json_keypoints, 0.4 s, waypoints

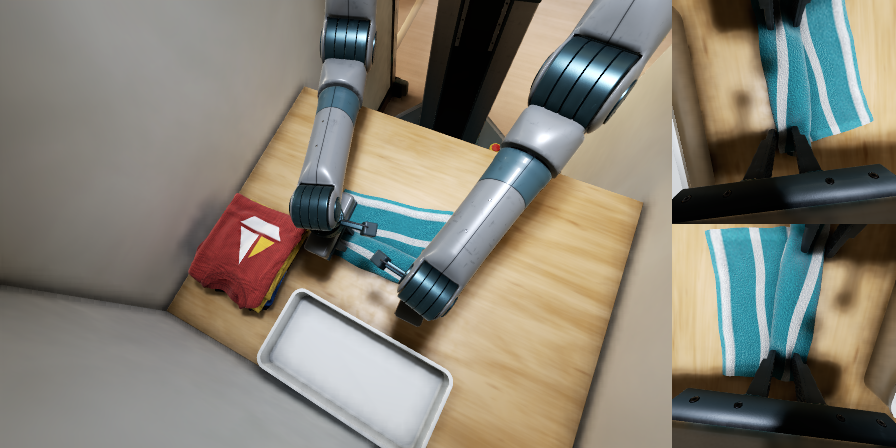R 590 -171 26, -11 5 -99, 98 -15 -11, 30. L 645 11 24, -18 -2 -98, -97 15 18, 29. Camera 789 -23 812, -27 -21 -94, -31 94 -12
{"right": {"points": [603.0, -177.0, 145.2, 565.6, -166.8, 28.9, 615.1, -174.4, 23.2]}, "left": {"points": [667.3, 13.6, 142.2, 621.2, 14.4, 28.7, 668.9, 7.0, 19.9]}}

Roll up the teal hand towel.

{"right": {"points": [597.6, -176.9, 141.8, 566.2, -167.3, 24.9, 603.2, -173.0, 20.6]}, "left": {"points": [661.3, 15.1, 137.7, 622.2, 14.7, 22.8, 657.5, 9.2, 16.5]}}
